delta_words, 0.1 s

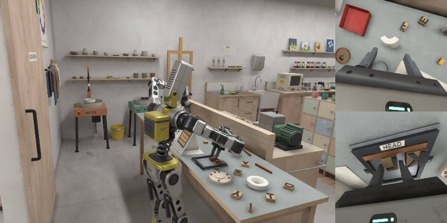R 355 705 1573, -34 93 -13, 36 1 -93, 41. L 205 490 2162, 29 86 43, 49 25 -84, 70. Base. Camera 745, 1 23 97, 100 -2 0

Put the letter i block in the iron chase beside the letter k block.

R right 3 up 22 near 8 tipright 1 L right 0
